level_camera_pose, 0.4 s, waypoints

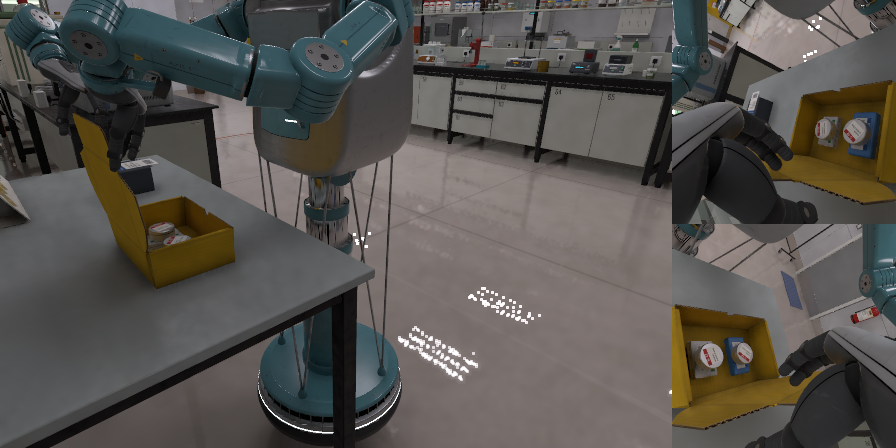R -522 186 901, -6 96 -28, 96 -2 -27, 72, tips 15 3 124, 21 90 125, 4 90 126. L -344 185 689, -29 96 -2, 10 1 -99, 47, tips 15 -16 125, 21 -78 126, 4 -78 125. Base. Camera 1247, 0 41 91, 100 1 0
R369546475494596472596498473072t500500500i500500500m500500500 L414546422471596498510501401047t500500500i500500500m500500500 B500500500

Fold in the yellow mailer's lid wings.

R369560475494596472596498472054t500509500i500491500m500492500 L414559423471596498511502401047m500500499
